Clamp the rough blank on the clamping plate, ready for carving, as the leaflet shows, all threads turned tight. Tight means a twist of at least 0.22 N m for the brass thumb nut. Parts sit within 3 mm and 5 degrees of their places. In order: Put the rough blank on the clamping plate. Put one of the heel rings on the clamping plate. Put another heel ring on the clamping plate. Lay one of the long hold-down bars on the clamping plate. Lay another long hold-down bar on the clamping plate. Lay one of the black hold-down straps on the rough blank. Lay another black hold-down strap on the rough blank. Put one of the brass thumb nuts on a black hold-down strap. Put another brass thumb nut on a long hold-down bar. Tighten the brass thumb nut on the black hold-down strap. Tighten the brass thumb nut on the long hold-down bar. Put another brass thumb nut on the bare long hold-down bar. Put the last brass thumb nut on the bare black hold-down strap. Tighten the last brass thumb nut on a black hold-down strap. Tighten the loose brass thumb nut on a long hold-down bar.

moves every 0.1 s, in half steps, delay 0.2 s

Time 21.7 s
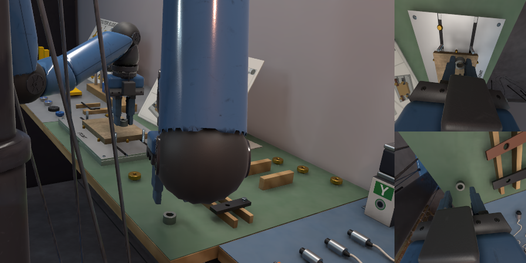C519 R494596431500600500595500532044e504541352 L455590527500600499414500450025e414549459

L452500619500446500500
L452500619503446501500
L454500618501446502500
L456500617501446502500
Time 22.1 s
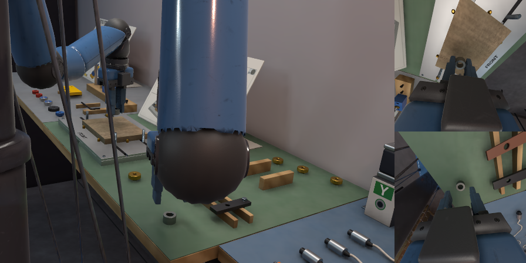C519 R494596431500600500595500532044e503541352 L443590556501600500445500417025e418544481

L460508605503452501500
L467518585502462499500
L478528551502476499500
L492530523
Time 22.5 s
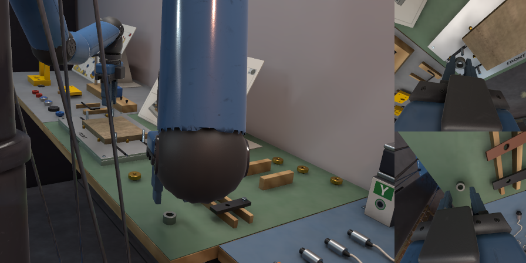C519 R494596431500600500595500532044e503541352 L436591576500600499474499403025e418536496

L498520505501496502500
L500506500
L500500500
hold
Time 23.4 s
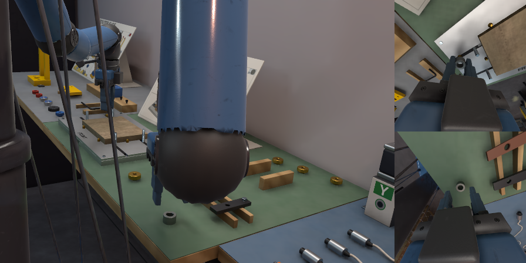C519 R494597431500600500595500532044e503541352 L434597581500600500482500402025e418531503

R500534500 L501516497
R500522500 L500516500
R500510500 L500514500
L500508500
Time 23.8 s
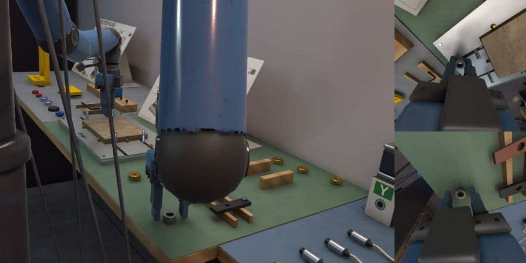C519 R494606431500600500595500532044e503541352 L434601581500600500482500402025e418531504

R500500500
hold
hold
hold
R500500500500500500460 L499502498499500498513
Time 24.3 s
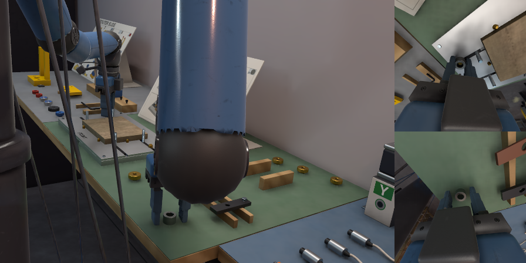C519 R494607431500600500595500532044e503541352 L434602582500600500482500402025e418531504

R500500500500500500460
R500498500500500500460 L499504498500500500500
hold
hold
R500500500500500500467
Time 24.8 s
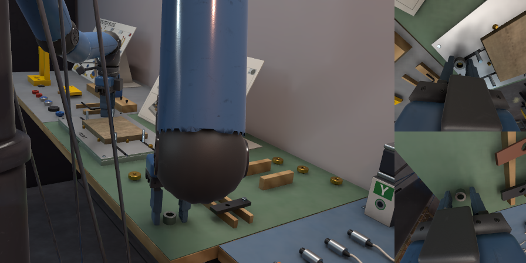C519 R494607432500600500595500532041e503541352 L434603581500600500482500402038e418531504

hold
L500498500
hold
hold
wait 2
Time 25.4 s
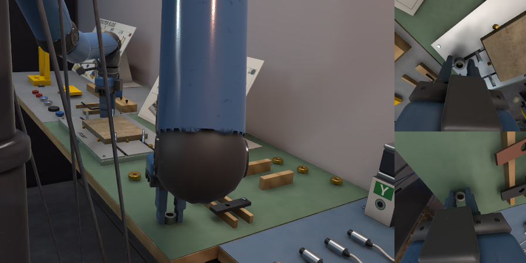C519 R494607432500600500595500532025e503541352 L434602581500600500482500402038e418531504

R500472500 L500482500
R498444505 L500462500
R492430534 L500450500
R485428568 L500448500
R479448597 L500458500
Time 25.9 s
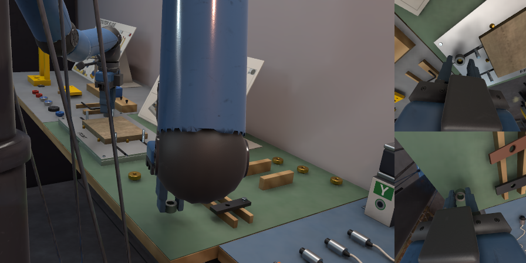C519 R494597435500600500595500532025e503542355 L434595581500600500482500402038e418532503

R474476613500498500500 L501474502
R474492620 L501488502
R474498620
R475498619
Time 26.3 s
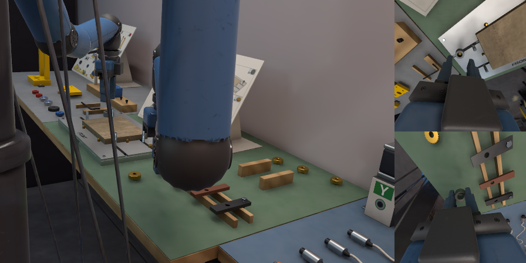C519 R489590455500600500595500533025e502548374 L434589581500600500482500402038e418532503

R474498618 L499498498
R473498619
R474500620
R475500619
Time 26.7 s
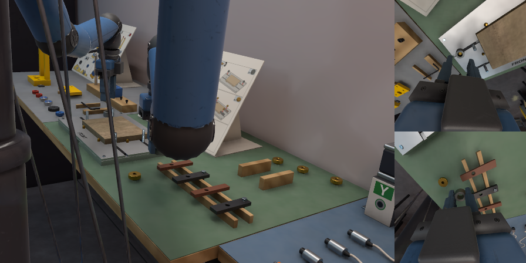C519 R483590485500600500595500533025e496549408 L434589581500600500482500402038e418532503

R476502617
R478512604
R482520586502498499500
R487528555
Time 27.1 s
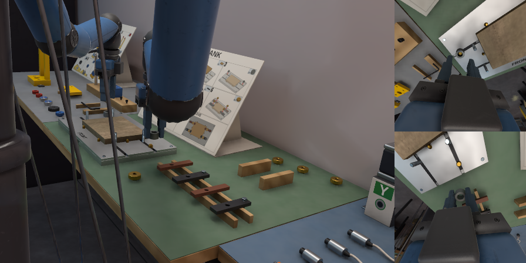C519 R478590508500600499595500533025e493543427 L434589582500600500482500402038e418532503

R494530526
R499520507
hold
R499500498
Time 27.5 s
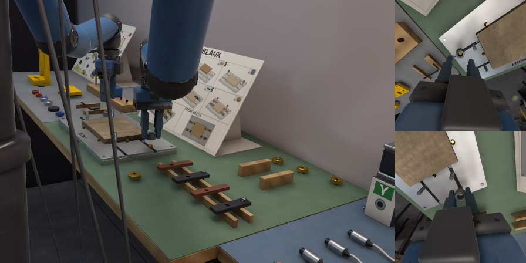C519 R476596518501600500594500534025e490536439 L434589582500600500482500402038e418532503

R499500498
hold
R500504500
R500508500
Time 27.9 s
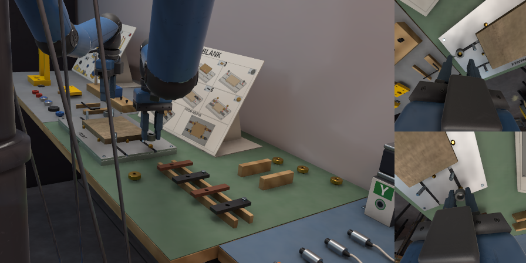C519 R476596518500600500594500534025e490536440 L434589581500600500482500402038e418532503

R500510500
R500512500
R500516500
R500516500
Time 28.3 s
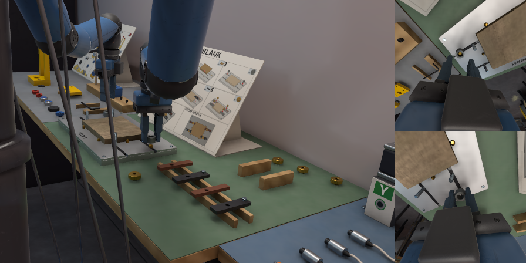C519 R476598518500600500594500534025e490536440 L434589581500600500482500402038e418532503

R500512500
R500508500
hold
hold
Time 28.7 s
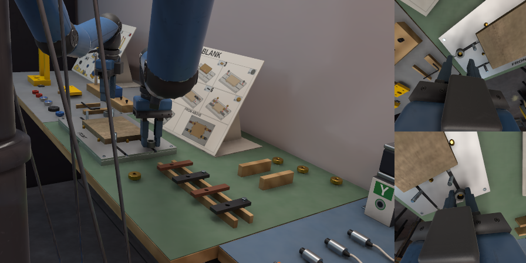C519 R476602519500600500594500534025e490536440 L434589582500600500482500402038e418532503

R501500497500500500513
hold
hold
hold
R500500500
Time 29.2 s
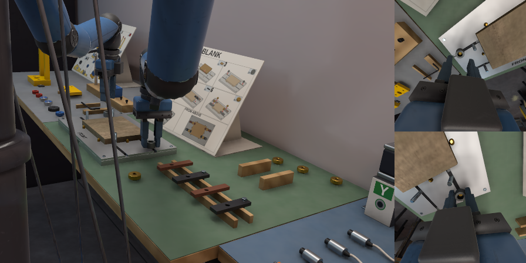C519 R476602518500600500594500534027e490536440 L434589581500600500482500402038e418532503

hold
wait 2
R500474500 L513500479500496500500
R503450494500494500500 L529500454500490500500
R522442465500472500500 L546500426500484500500
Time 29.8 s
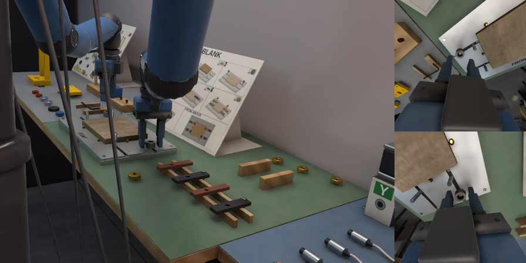C519 R476602518500600500594500534038e490536440 L434589581500600500482500402038e418532503

R542446435500448500500 L557498410500478500500
R553464415500430500500 L563498400500476500500
R559484405498420501500 L565498399500476500500
R562496403498416501500 L563500400500478500500
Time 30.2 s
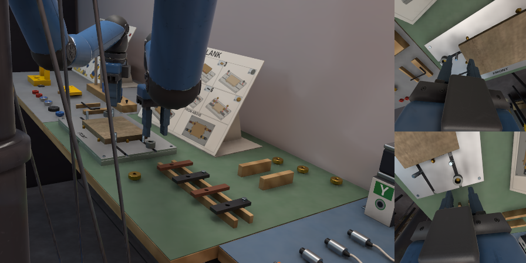C519 R480591512500600501585499552038e493540432 L443589567500600500494500400038e420539491

R562500403500416500500 L564500402497478499500
R561502404499416498500 L564500402497476499500
R561502401499416498500 L564500402499476498500
R561502401499416498500 L563500400499476498500
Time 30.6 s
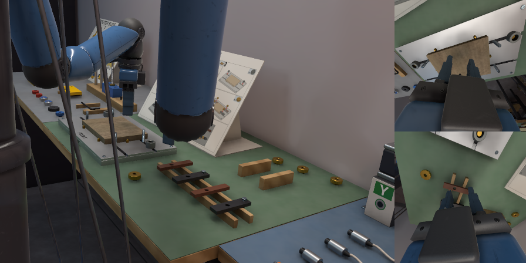C519 R493588491499600501539500592038e498548413 L457588545500600501511501401038e421545475

R561504404499418498500 L565500399497476499500
R553506415500428500500 L564500402498476501500
R543510430500440500500 L564500402500476500500
R532514450499458498500 L564502402499478498500
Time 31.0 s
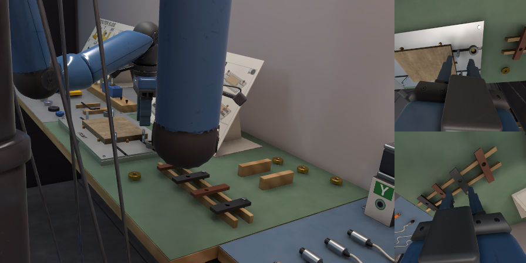C519 R508589467500600500471500596038e498550388 L473588520500600500532500405038e420548462

R518516471499474498500 L563502405499478498500
R509510488499488498500 L558504415499480498500
R503502496500496500500 L549508429497482499500
R500500500 L536514450497488499500
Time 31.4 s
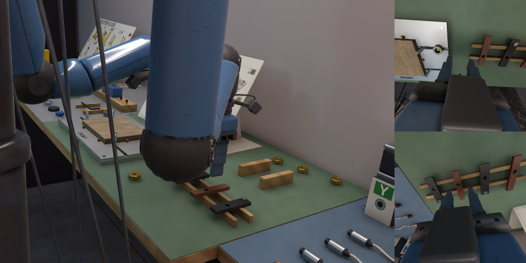C519 R514591458500600500446500584038e497550382 L485589501500600501546501411038e420549458

L522516469499492498500
L510510485
hold
hold
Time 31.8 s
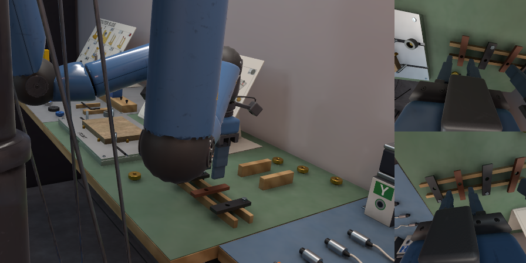C519 R514592457500600500444500583038e496550381 L493591489500600500555500416038e422549456

hold
R500514500 L501514502
R503528501 L503530501
R502538499 L500540500
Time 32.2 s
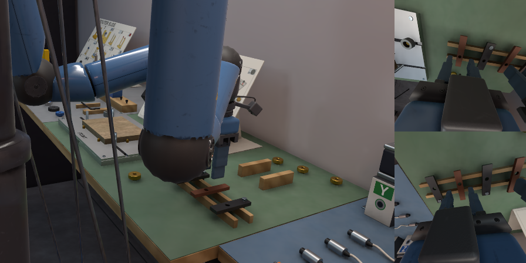C519 R514592458500600500444500583038e496550381 L493592489501600500555500417038e422549456

R500542500 L500542500
R500534500 L500534500
R500522500 L500522500500500500500
R500510500 L500510500
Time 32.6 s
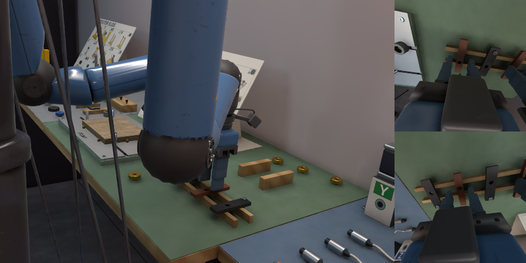C519 R514601458500600500444500583038e496549380 L494601489500600500555500417038e421549455

hold
hold
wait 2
R500500500500500500462 L500500500500500500462
hold
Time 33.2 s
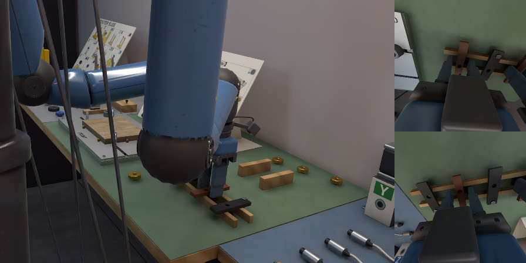C519 R515603458500600500444500583038e496549380 L494603489500600500555500417038e421549455

hold
hold
hold
hold
hold
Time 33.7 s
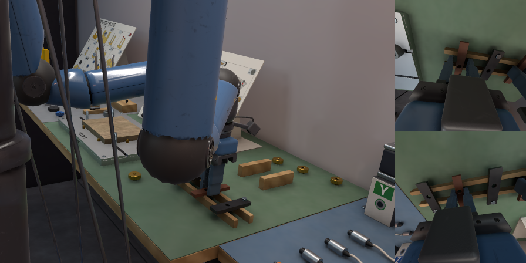C519 R515603458500600500444500583018e496549380 L494603489500600500555500417027e421549455

hold
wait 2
L498474501
L495448507500496500500
L477444536500480500500
